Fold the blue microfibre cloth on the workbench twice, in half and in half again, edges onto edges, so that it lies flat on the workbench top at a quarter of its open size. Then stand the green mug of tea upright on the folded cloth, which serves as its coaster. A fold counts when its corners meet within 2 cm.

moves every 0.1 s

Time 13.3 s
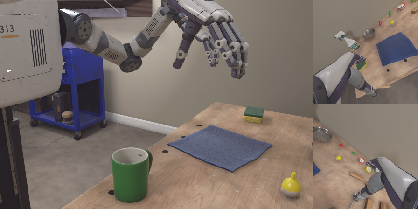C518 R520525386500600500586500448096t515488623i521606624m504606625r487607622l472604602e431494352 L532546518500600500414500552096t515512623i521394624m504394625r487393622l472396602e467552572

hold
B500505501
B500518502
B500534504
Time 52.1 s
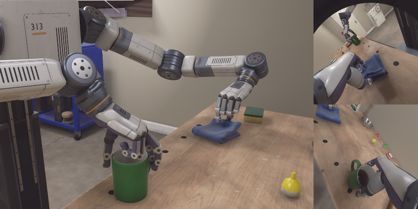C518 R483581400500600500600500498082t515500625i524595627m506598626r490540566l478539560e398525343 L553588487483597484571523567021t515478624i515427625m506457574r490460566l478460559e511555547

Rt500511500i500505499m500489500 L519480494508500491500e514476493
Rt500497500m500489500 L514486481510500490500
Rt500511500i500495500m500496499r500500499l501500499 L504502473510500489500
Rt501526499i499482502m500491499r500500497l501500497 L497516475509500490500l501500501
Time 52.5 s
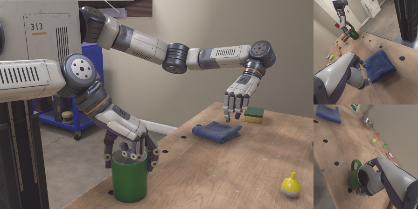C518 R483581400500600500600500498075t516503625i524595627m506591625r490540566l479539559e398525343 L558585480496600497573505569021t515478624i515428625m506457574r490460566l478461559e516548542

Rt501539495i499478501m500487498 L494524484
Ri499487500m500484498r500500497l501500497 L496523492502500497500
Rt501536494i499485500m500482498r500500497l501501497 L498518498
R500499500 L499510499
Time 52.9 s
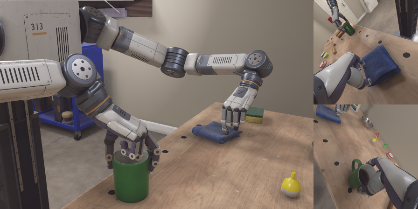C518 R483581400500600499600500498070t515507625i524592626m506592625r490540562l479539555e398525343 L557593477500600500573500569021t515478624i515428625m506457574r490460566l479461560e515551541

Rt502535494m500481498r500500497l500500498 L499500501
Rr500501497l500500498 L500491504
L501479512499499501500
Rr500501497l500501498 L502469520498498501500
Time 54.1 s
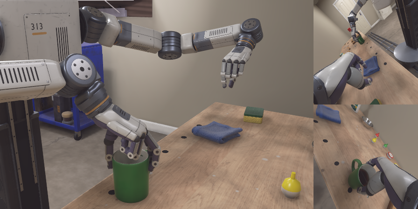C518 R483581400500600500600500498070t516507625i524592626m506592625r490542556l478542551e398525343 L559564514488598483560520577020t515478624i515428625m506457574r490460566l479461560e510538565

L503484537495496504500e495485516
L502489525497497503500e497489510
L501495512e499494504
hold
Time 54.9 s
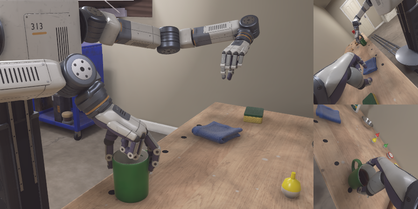C518 R483581400500600500600500498070t516507625i524592626m506592625r490542556l478542551e398525343 L560560523486597479557525579020t515478624i515428625m506457574r490460566l479461560e508534569

R500498500
hold
hold
R501494501
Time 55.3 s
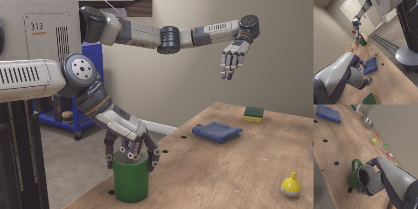C518 R483581400500600500600500498070t516507625i524592626m506592625r490542556l478542551e398525343 L560560523486597479557525579020t515478624i515428625m506457574r490460566l479461560e508534569

R502489503
R505481508
R509473514
R517469523500497500500
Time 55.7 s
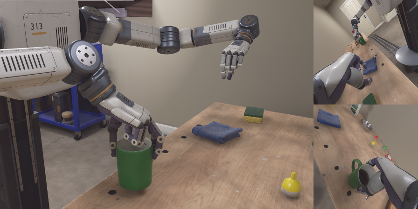C518 R485573403500600500600500499070t516507625i524592626m506592625r490542556l478542551e401523343 L560560523486597479557525579020t515478624i515428625m506457574r490460566l479461560e508534569

R524471531500494500500
R530478539500492500500
R533483542500491500500e550489520
R533490544500490500500
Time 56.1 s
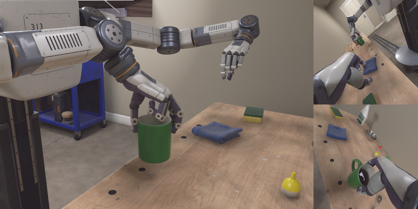C518 R497566418499600499600501510070t516507625i524592626m506592625r490542556l478542551e419519349 L560560523486597479557525579020t515478624i515428625m506457574r490460566l479461560e508534569

R533494545500489500500
R533497545501489499500
R534498544501490499500
R534498544501490499500
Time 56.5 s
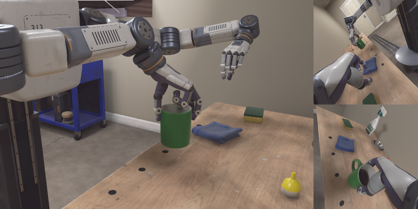C518 R510565435499600500597501524070t516507625i524592626m506592625r490542556l478542551e436518360 L560560523486597479557525579020t515478624i515428625m506457574r490460566l479461560e508535569

R534498545500490499500
R534499545500490499500
R533499544500490499500
R533498544501490500500
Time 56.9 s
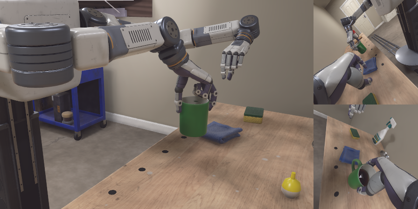C518 R524565453500600500593501537070t516507625i524592626m506592625r490542556l478542551e450518374 L560560523486597479557525579020t515478624i515428625m506457574r490460566l479461560e508535569

R533498545501490500500
R533500545500490499500
R533502544500491499500
R531505541500494499500
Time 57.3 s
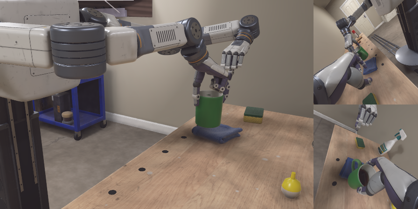C518 R537566470499600500587501549070t516507625i524592626m506592625r490542556l478542551e461519393 L560560523486597479557525579020t515478624i515428625m506457574r490460566l479461560e508535569

R528508536
R522511529
R516512521
R510510513
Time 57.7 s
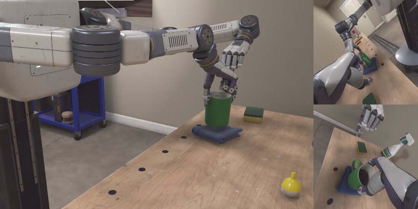C518 R545570481499600500587501550070t516507625i524592626m506592625r490542556l478542551e466521409 L560560523486597479557525579020t515478624i515428625m506457574r490460566l479461560e508535569

R505508506
R502504502
hold
hold
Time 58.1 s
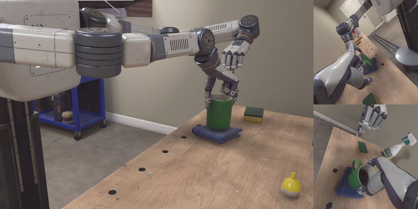C518 R546573482500600500587500550070t516507625i524592626m506592625r490542556l478542551e466523412 L560560523486597479557525579020t515478624i515428625m506457574r490460566l479461560e508535569

hold
R499499500
R500501500
R500503500
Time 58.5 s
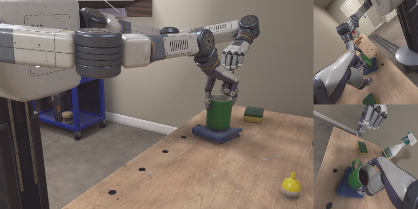C518 R546573482500600500587500550070t516507625i524592626m506592625r490542556l478542551e466523412 L560560523486597479557525579020t515478624i515428625m506457574r490460566l479461560e508535569

R500504500
R499504500
R499504500
R499504499
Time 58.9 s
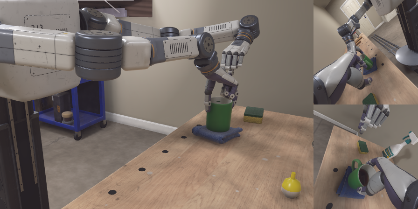C518 R546575482500600500587500550070t516507625i524592626m506592625r490542556l478542551e466524412 L560560523486597479557525579020t515478624i515428625m506457574r490460566l479461560e508535569

R500504499
R500504500
R500504500
R499504500
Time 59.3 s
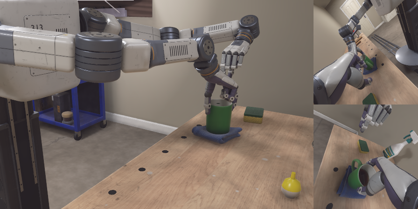C518 R546577482500600500587500550070t516507625i524592626m506592625r490542556l478542551e466525412 L560560523486597479557525579020t515478624i515428625m506457574r490460566l479461560e508535569

R500498500
hold
hold
hold
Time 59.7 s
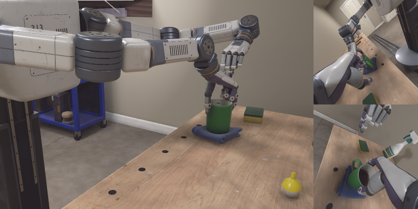C518 R546577482500600500587500550070t516507625i524592626m506592625r490542556l478542551e466525412 L560560523486597479557525579020t515478624i515428625m506457574r490460566l479461560e508535569

hold
hold
R500500500t500526497i499488500m500486499
Rt500509500i500496500m500495500
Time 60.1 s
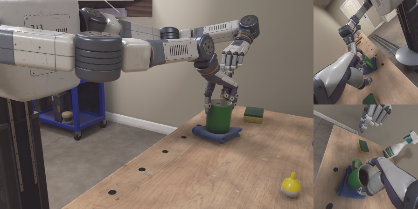C518 R546577482500600500587500550071t515506625i524592626m506592625r490542556l478542551e466525412 L560560523486597479557525579020t515478624i515428625m506457574r490460566l479461560e508535569

Rt500499500i500501500m500501500
Rt500497500i500503500m500503500
Rt500496500i500502501m500505500
Rt500487499i499508500m500510500r500500503l500498504
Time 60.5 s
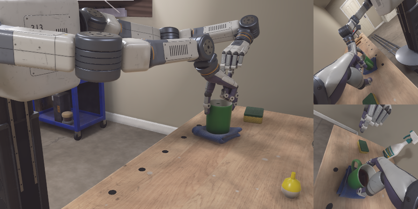C518 R546577482500600500587500550079t515502625i524596626m506597625r490542556l478542551e466525412 L560560523486597479557525579020t515478624i515428625m506457574r490460566l479461560e508535569

Rt500489499i499507499m500506500r500499504l500499503
Ri500508498r500498507l501498506
Rt500499500m500499500r500499504l501499502
Ri501500500r500500504l501498503
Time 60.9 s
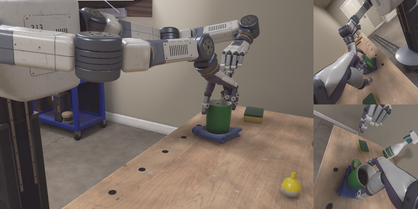C518 R546577482500600500587500550096t515492624i524605625m506601625r490541562l479540556e466525412 L560560523486597479557525579020t515478624i515428625m506457574r490460566l479461560e508535569

Ri500496501r500500502l501499503
hold
Rr500500502l500500502
hold
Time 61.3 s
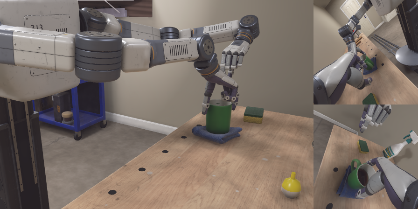C518 R546577482500600500587500550093t515493624i524601625m506601625r490541565l479539559e466525412 L560560523486597479557525579020t515478624i515428625m506457574r490460566l479461560e508535569

Rr500500502
hold
R499501500
hold
hold
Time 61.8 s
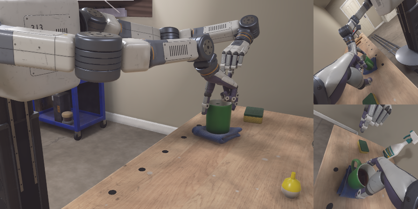C518 R546577482500600500587500550093t515493624i524601625m506601625r490541566l479539559e466525412 L560560523486597479557525579020t515478624i515428625m506457574r490460566l479461560e508535569

hold
R500493500t500495499i499505499m500505500
R500484499i499506498
R500468499
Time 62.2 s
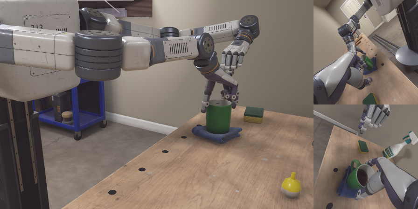C518 R546574482500600500587500550096t515489623i523605624m506605626r490541566l479539559e466524412 L560560523486597479557525579020t515478624i515428625m506457574r490460566l479461560e508535569

R498457499i500501500
R492449496e498469489
R483451492e495462481
R472460485
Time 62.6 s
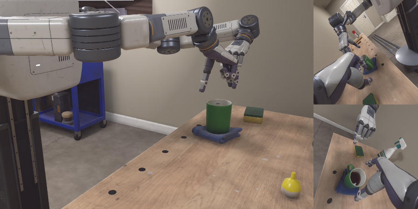C518 R543556481500600500587500550096t515488623i523606624m506606625r490541566l479539559e466512408 L560560523486597479557525578020t515478624i515428625m506457574r490460566l479461560e508534569

R465473482
R469483483
R478492488
R489498495
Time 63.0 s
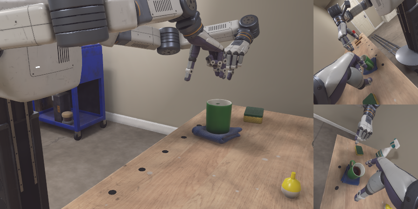C518 R531548474501600500587500550096t515488623i523606624m506606625r490541566l479539559e461505395 L560560523486597479557525579020t515478624i515428625m506457574r490460566l479461560e508535569

hold
hold
R500500500
hold
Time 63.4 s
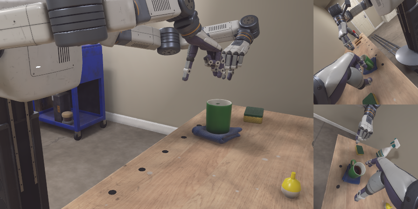C518 R531548474500600500587500550096t515488623i523606624m506606625r490541566l479539559e461505395 L560560523486597479557525579020t515478624i515428625m506457574r490460566l479461560e508535569

hold
hold
hold
hold
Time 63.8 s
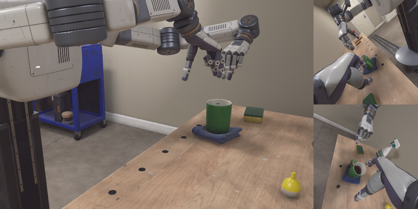C518 R530548474500600500587500550096t515488623i523606624m506606625r490541566l479539559e461505395 L560560523486597479557525579020t515478624i515428625m506457574r490460566l479461560e508535569

hold
hold
hold
hold
